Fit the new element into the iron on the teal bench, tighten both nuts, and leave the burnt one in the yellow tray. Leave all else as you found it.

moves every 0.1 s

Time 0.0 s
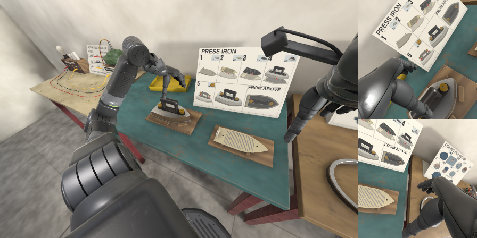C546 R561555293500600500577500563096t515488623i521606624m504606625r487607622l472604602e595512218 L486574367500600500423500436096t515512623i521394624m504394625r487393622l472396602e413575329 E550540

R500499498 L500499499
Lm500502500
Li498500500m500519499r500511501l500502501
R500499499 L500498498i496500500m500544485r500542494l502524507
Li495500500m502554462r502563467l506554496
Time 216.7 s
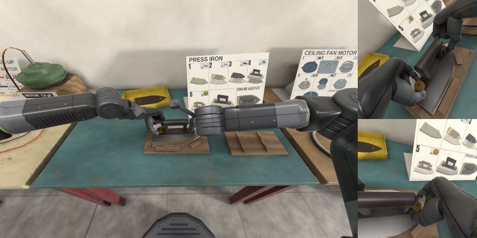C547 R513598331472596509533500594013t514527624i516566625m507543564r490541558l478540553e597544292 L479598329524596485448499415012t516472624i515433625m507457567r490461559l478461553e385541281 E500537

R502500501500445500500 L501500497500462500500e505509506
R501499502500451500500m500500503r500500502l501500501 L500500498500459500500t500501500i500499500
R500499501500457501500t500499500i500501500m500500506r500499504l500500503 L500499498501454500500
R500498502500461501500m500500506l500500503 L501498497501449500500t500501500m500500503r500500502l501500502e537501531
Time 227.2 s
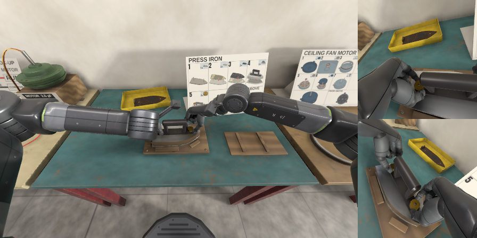C547 R514599331477596482439500579009t514530624i516565625m506543570r490540562l479539556e609553282 L479599329526596512545499411008t516469623i515435625m506456570r490460562l479461556e400544294 E500537

R501499497500539500500t502512497i501487496m500500497r500500497l500500498e498503501 L499499501500557499500t500488497m500500497l501499498
R500499497500543500500i502486496m500500497r500500497l500500498 L500499501500552500500m500500497r500500497l500500498
R500499497500548500500 L500499501500545499500m500500497l500500498
R500499497500553500500m500500497r500501498l500501498 L501499501500540499500i502514496m500500497r500499497l500500498
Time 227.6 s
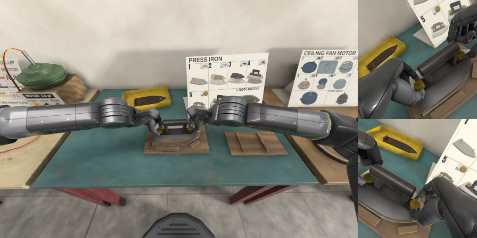C547 R514599331471596498494501600009t515530624i515564625m506543567r491540559l479540554e606554285 L479599329527596491473499404008t515468624i516435625m506456566r490460559l479460553e385544282 E500537

R499499497501557500500 L501499501500536498500
R498499496501558500500e441494533 L501499501500534499500m500499498l500499499
R498499497500548499500t501507498i501494498e447483527 L501499501500527499500t501494498i501507498m500500499
R499499498500528499500t501500500i500501500m500500501r500499501l500500501e466481515 L501499500500516499500t500499500i500499500m500500501r500501501l500500501
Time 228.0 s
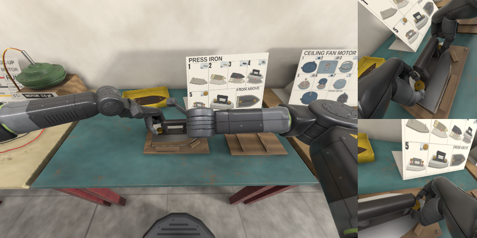C547 R514599330477595519564500576009t513530624i515564625m506543564r491541558l479541552e587552297 L479599329521596480433499426009t515469624i516435625m506456564r490459557l479459552e385545282 E500537

R500499499500511499500t502499500 L501499499500507499500t500501500
Rt502499500i500501500 Li500498500
Rt502498500i500502500 Lt499502500i500498500
Li500498500
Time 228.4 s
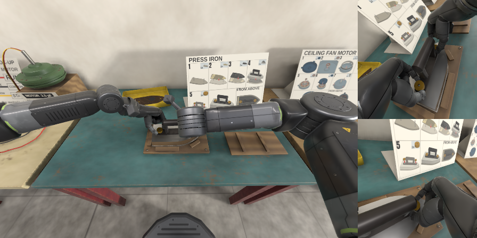C547 R514599331479595522572500570013t514527624i515567625m506543565r491540559l478541553e583550298 L479599329521595478428500430012t515471624i516433625m506456565r490460558l478460553e385546282 E500537

Ri500501500 Li500498500
Ri500499500 Li500498500
Rt501500500i500499500
R502499499 L502499499
R502500500
hold
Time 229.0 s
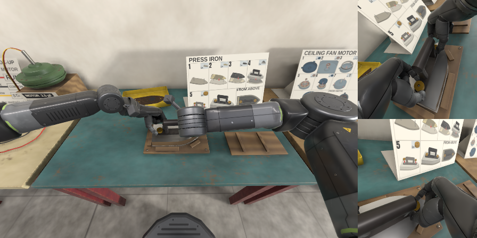C547 R514599331480596521571500570014t515526624i515567625m506543565r491540559l478541553e584549298 L480599329521595478428500430014t515472624i516431625m506456565r490460558l478460553e385546282 E500537

R501500499500501500500
R501500499 L501499500
hold
R501500500500496500500 L501499499501498501500
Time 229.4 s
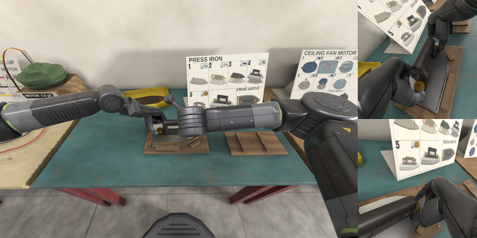C547 R514599331480596521572500569015t515526624i515567625m506543565r491540559l478541553e584550298 L480599330521595478428500430014t515472624i516431625m506456565r490460558l478460553e386546283 E500537

R501500500500477500500t500501500 L500499498501488501500e498490497
R502500500499456500500 L500499497500477501500
R503499500500445500500 L500499496500469500500i500501500
R502498500500443501500t500499500m500500501l500499501 L501499496500466500500t500502500m500501504r500500502l501501502
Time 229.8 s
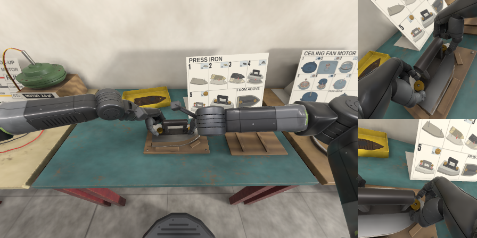C547 R514599331473596508530501595014t515526624i515567625m506543565r491540559l478541553e598548291 L480599329525596485450499413014t515472624i516431625m506456565r490460558l478460553e385542281 E500537

R501498501500447501500i500501500m500500502r500500503l500500502 L500499497500462500500m500501505l500501504e506509507
R500498501501452501500i500501500m500500502l500500502e525491480 L500499498500459500500t500502500m500500506r500499504
R499498501501457501500m500500502r500500503 L500499498500453500500i499500500m500500502r500500504l500500504
R499497502501461501500i500501500m500500505r499500504l501499504 L501498497501447500500i499499500m500499504r500500504l501500504
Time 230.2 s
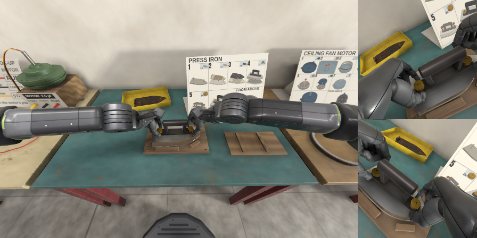C546 R514600331474596488462501593016t515525624i515569625m506543568r491540562l478540555e609546283 L479599329529596501505499400016t515474624i516431625m506457571r491460562l478461557e389545286 E500537

R500498502500464502500t500504500m500500507r499500504l501499504 L502499497501442501500t500495500i499504500r499500504
R500498502500466502500 L503499497500440501500t500496500i500504500l500500501e564503539
R499498501501474501500t500504500 L503499497500454501500t500496500i500505500m500500501r500500501e553495528
R499499499501485501500i500496499m500501500e495518504 L501499497500475501500i501503499e531491514
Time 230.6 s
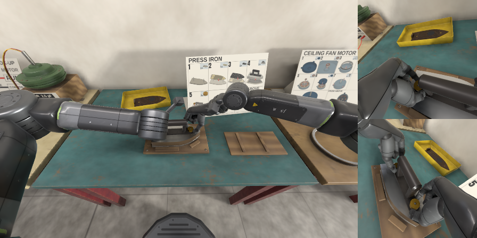C547 R514599331481596478425500566012t515529624i515570625m506543574r490540566l479539559e607548284 L480599329520595522573500432011t515471624i515433626m506456574r490460566l479461560e411545299 E500537

R499499497500501500500t500506498i501491498m500500498r500501498l500500498 L499499498499505501500t501494498i501508498m500500498r500500498l500500498
R500499497500518500500t500508498i501489498m500500497r500500497 L498500499499534500500t502489496i502513496m500500497r500500497l501500497
R500499497500530499500t501508498i501489498m500500497l501500497e507493494 L497500501499553500500t501489496i502513496m500500497r500500497
R500500497500535499500t502508498i501489498m500500497r500500497 L497499501500559500500t501489497i502514496m500500497r500500497l501499497
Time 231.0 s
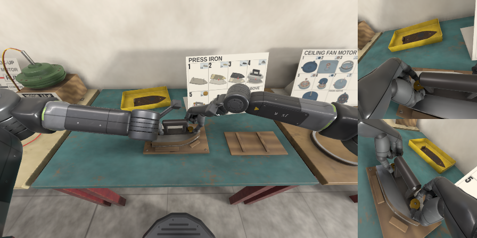C547 R514599331477596482439500579009t513531623i516567625m506543571r490540563l479539557e609549282 L480599329526596513545499411008t516468623i515435625m507456571r490460563l479461557e401543294 E500537

R500500496500538499500t503510497i501487497m500500497r500500497l501501498e499506501 L499499501500556500500t500489497m500500497r500500497
R501500496500543500500t504512497i502487497m500500497r500500497l500500498e491512507 L500499501500552500500i502513497m500500497r500500497l500500498
R500500496500548500500i502486496m500500497r500500497l500500498 L500499501500546499500m500500497r500500497l500500498
R499499497501553500500t504511497m500500497l500500498 L500499501500541499500
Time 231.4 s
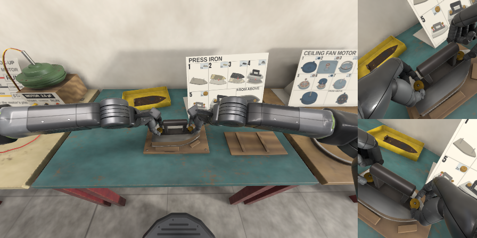C547 R514599330471596497493501600008t514532623i516566625m506543567r490540560l479540554e606552285 L480599329527596492474499404008t515468623i515435625m507456567r490460560l479460554e386543283 E500537

R498499497501556500500m500500497r500501497l500501498e454501531 L501499502500536499500m500500497r500499497l500499498
R498499497500559500500e440494534 L501499502500534499500
R498499498500550499500t504506499i500494499r500500499e444484528 L501499501500528499500t500493498i501507498m500500499r500500499l500500499
R498499499501530498500t502501500i500499500m500500501r500499501l500499501e463484516 L501499500500517499500t499499500i500499500m500500502r500501501l500501501
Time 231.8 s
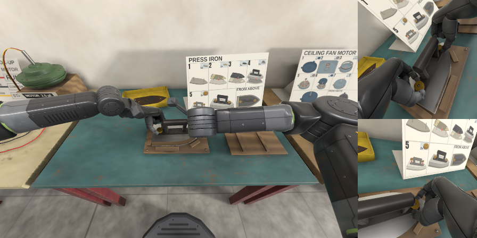C547 R514599330476595518564501577008t510531623i516565625m506543564r490540557l478541552e587549297 L480599329521596480433499426009t516470624i515436625m507456565r490459557l478459552e385544282 E500537

R501499500500502498500t502500500i500501500m500500502e494481502 L501499499500502500500t499500499i500498500
R503500500499471499500t502499500i500502500r500500501e528485487 L501499498501485500500t499501499i500498500r500500501
R503500501499450500500t502498500i500502500e553497474 L500499497500473501500i500497500
R503499502500442500500 L500499497500466501500t500501500e498498498
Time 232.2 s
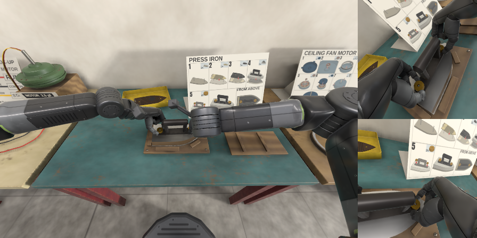C547 R514599330474596511541501591012t512529624i516567625m506543566r490540559l478540553e595545293 L480599329524596483444500417012t515471623i516433625m507456567r491460559l478460553e385542281 E500537

R502499502501443500500 L500500497500463500500t500501500
R500499501500449501500 L500500497500460500500t500502501m500500502r500500502l501500502
R499498502500454501500 L500498498501456500500t500502501m500500503
R500497502501459501500 L501498497501451500500l500500502
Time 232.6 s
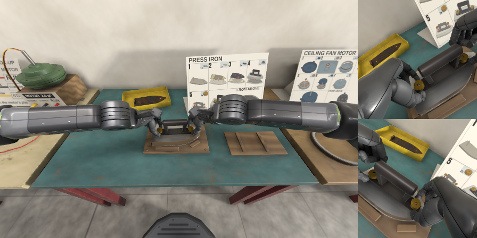C547 R514599330474596490469502595012t512529623i516568625m506543566r490540559l478540553e608545283 L479599329529596499497499400015t515473624i515431625m507456569r491460560l479460555e388544285 E500537

R500498502501464502500t503501501i499498500m500500508r500500507l501499506 L502498497501447500500t500499500i500501500m499500506r499500506l500501505
R499498501500466502500t503499501i499500500 L502499496500443500500t500496500i500504500e557504538
R498498501500469501500t502503500i500496499m500501505r500501505 L503499497500445501500e560504534
R498498499501478501500t501508498i501490498m500501499r500501499l500501499e494516506 L502499497500462501500i500504500m500500501e544501521
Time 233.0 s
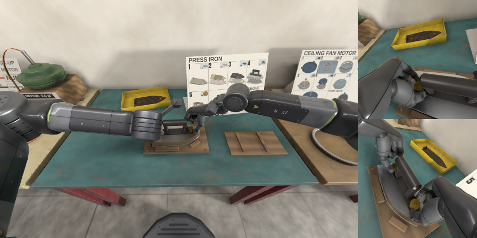C547 R514599331480596479428500570012t515529624i515569625m507543574r490540565l479538559e607547284 L479599329522595520567500426011t515471624i516433625m506456574r490460566l479461560e408546298 E500537

R499499498t501510498i502489498m500500497r500500497l501500497e498521502 L501499497500486501500i500502499e519493508
R500500498500508500500t501510498i501491498m500500497r500500497l501500497e504512497 L498500498499517501500t501494498i501508498m500500498r500499498l500499498e484485492
R501500497500523499500t501511497i502489497m500500497r500500497l501500497 L498500500499543501500t501489496i501512496m500500497r500500497l501500497
R501500496500533499500t501512496i501487496m500500497r500500497 L497499501499557500500t501489497i502513497m500500497l501500497
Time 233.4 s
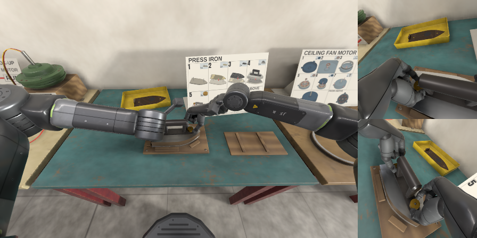C547 R514599331478596480432500574008t514532624i516566625m507544570r490540562l479539556e608550283 L479599329524596516556500417009t516469623i515434625m506456573r490460564l479461558e404542296 E500537

R501500497499537499500i502486496m500500497r500500497l500500498 L498499501500559500500t500489497i502513497m500500497r500500497l501499497
R501500497499541499500t504511497i501486496m500500497r500500497l500501498e496509504 L499499501500555500500t499489497m500500497r500500497l501500497
R501500497500545499500 L500499501500550500500m500500497r500500497l500500498
R501500497501551500500t507511497m500500497r499501498l500501498 L501499501500544499500m500500497r500499497l500500498
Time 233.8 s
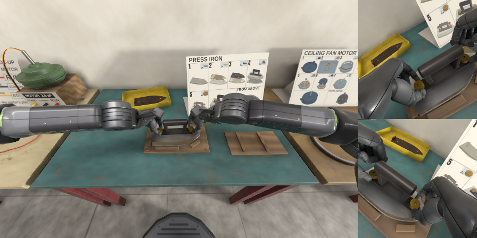C547 R514599330472596494482501598007t512533623i515565625m507544566r491540558l479540553e608551283 L480599329527596494483499402008t518468624i516434625m506456569r490460560l479461555e387543283 E500537

R499499496501555500500 L500499501500539499500t498489497i502514496m500500497r500499497l500500498e492496491
R497499496501557500500e449500532 L499499502500535499500
R496499497501557499500t506510497i501490497m500501499r500501499l500501500e439490533 L499499502500532499500t497490497i501511497m500500498l500500499
R496499498501542499500t503504499i501497499e450484524 L500499502500524499500t498496499i500504499m500500499
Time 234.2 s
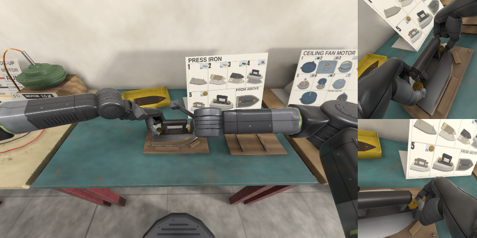C546 R514599330475596516556501583005t511533623i515562624m507544564r490541557l479541552e590551295 L479599329522596482437500422007t519468624i515436625m506456566r490459558l478460553e385542282 E500537

R496499500501523499500t501499500i500502500m500500501r500500501l500499500e470485512 L500499501500514499500t499500500i500499500m500500501r500500501l500500501
Rt502498501i500503501r500499501l500499500e488491504 Lt498501500m500500502
Rt502498501i500503501 L500499500499502500500t497502499i500498500
R500499500500501500500t502498500i500503500 Lt497502499i500498500
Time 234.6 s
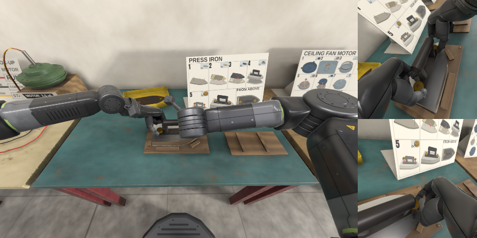C547 R514599330479596521572500570009t510531623i515566625m507544565r490540558l478540552e583547298 L480599330520596479428500431010t520470624i515434625m506456567r490460559l478460554e386544283 E500537

hold
Rt503499500i500499500 Li501498500
R500499500500492500500i500499500 L501499498501495500500
R501499501500474500500 L500499498501484500500
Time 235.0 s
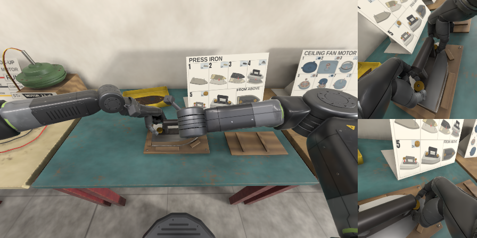C547 R514599330479596520570500572012t511528623i515567625m507544565r490540558l478540552e584547298 L480599329520596479429500429012t518472623i516433625m506456567r490460559l478460554e386543282 E500537

R502499502500457500500t502501500 L500499497500473500500
R502499501500449500500 L500499497500467500500e497499497
R502498501500450500500 L501499497500463500500
R501498501500453501500t500502500 L500499497500458500500t499502501i499500501m500500503r500500502l500500502e510510511
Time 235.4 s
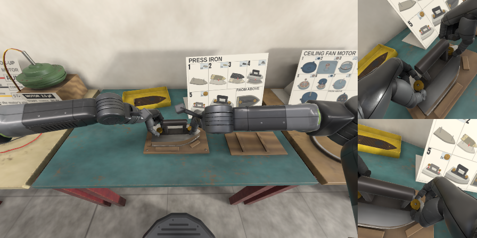C546 R514599331472596503512500599012t513528624i515567625m507544565r490540558l478540552e602546289 L479599329527596490466500406013t518471623i516432625m506456567r490460559l478460554e385543282 E500537

R501499501500458501500 L500499498500453500500i499501500
R500499501500462501500t499501500i500499500 L501499498500447500500r500500502
R500498501500466501500t502501501i500502501m499500510r500500508l501499508 L502498497501443500500t498498501i499500500m500500505r500500506l501500505e550500538
R500498501500469501500t503502500i501497500m499500509l501499507 L502499496501441500500t498499500i500502500r500500505
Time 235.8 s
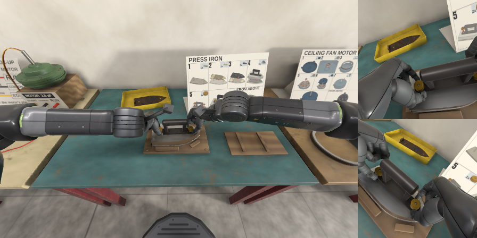C547 R514599331474596487459501591011t513530624i515568625m507543567r490540560l478539554e609545283 L480599329528595510536500407014t517473624i515432625m506457571r490460562l478461557e397545292 E500537

R500498501500474501500t503509498i501490498m500500504r500501503l501500503 L502499496500446501500t499494499i501507499m500500502r500500502l501500502e559502533
R499499500501483501500t502514496i502485496m500500497r500500497l500501498 L502499497499466501500t501488497i502514497m500500497r500500497l500500497e540499519
R499499499501495500500r500500497l501500497 L501499498500490501500t501487496i502514496l501500497e515490506
R500499498500510500500t500514496m500500497r500500497l501500498 L499499498500513501500t501489497i501514496m500500497r500500497l501500497e488486494
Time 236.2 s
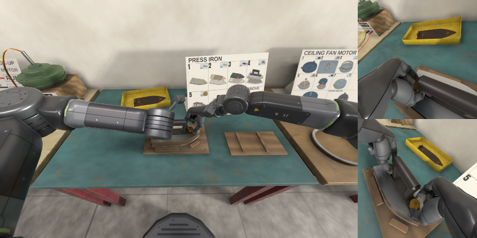C547 R513599331477596482438500578008t516531624i516565625m506543570r490540562l479539556e608545282 L479599329519595523576500435008t515468623i516434625m506457571r490460563l479461557e412544300 E500537

R500500497500522500500i501488497m500500497r500500497l501501498 L498499499499529501500m500500497r500500497l501499498
R500500497500528499500m500500497l500500498 L498499500499538500500i502515496m500500497l500500498
R500499497500530499500m500500497r500501497l500500498 L498499500500540500500m500500497r500500497l500500498
R500499498500531500500 L499499501500540500500t497490497m500500497l500500498
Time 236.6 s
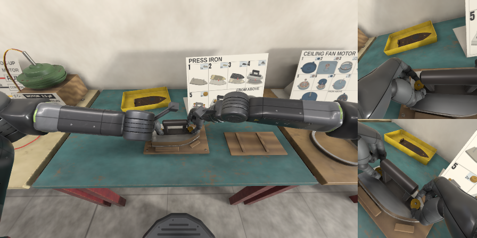C546 R514599331473596491469500595007t512533623i516566625m506544566r490541559l479540553e608544283 L479599329527596512539500408008t519468624i515435625m507456567r490460560l479460554e398543293 E500537

R501499499500527500500t505511497m500501497l500501498 L500499501500535500500
R501499499500517500500t507512497i501487496r499501498 L501499500500524500500t494489496m500500497r500499498l500499498
R501499500500508500500 L501499499500512499500
Rt509512497i501488496m500501499r500501499l500501499
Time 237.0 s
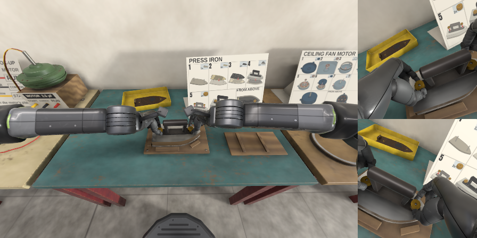C546 R514599331471596498494500600008t510532623i516565625m506545563r490542556l479541551e606545286 L479599330529596502505500400008t520468624i515435625m507456564r490459557l479459552e390544286 E500537

Lt493489497m500499499r499499499l500499499
R502499499500501500500
Rt510513497r500501500
L500499499500500500500m500499500r500498499
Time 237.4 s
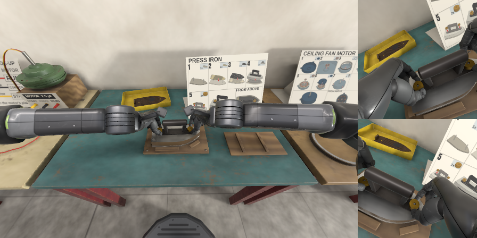C546 R514599331471596498496500600008t513532624i516564625m506545563r490543556l478541551e605545285 L480599329530596502504500400007t517468624i515435625m507455563r490458556l478458551e389544286 E500537

hold
R497499499
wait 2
Rt503506498i501495499 Lt498495498i501507498
Rt500501500i500500501 Lt501500500i500501500
Rt500499500i500501500 Lt500501500i500499500
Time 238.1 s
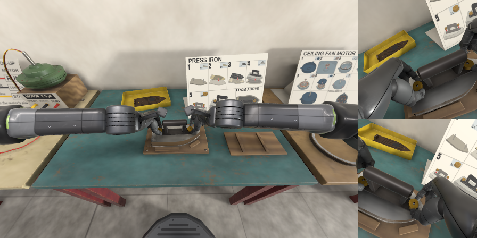C546 R514599331471596498496500600009t514531624i516565625m506545562r490543556l478541551e605545285 L480599329530596502504501400008t517468624i515435625m507455563r490457556l478458551e389544286 E500537

Rt501499500i500501500 Lt499502500i500499500
Rt501498500i500502499 Lt499502500i500498500
Rt501498500i500503500 Lt499503500i500498500
Rt502489500i500509500m500499504r500498503l500500502 Lt499510500i500491500m500501504r500502504l500501503
